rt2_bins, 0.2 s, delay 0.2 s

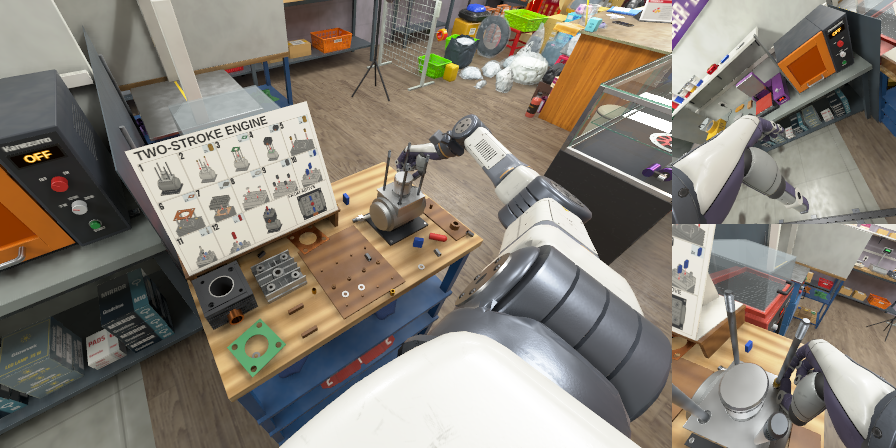R 475 -690 126, 9 37 -92, 98 -21 2, 0, tips 17 42 104, 20 53 105, 7 43 66, -10 40 59, -21 40 53. L 393 467 516, 0 0 -100, -100 0 0, 96, tips 15 12 123, 21 -106 124, 4 -106 125, -13 -107 122, -28 -104 102. Base. Head -44 47. Camera 106 -55 686, 49 -48 -73, -70 -72 0

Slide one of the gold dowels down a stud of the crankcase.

0 127 130 119 128 130 128 255 128 128 128 128 128 128 127 128 130 128 128 129 128 128 128 128 128 128 128 128 128 0 128 128 128 128 128 128 128 128 128 128 128 128 128 128 128 128 128 128 128 128
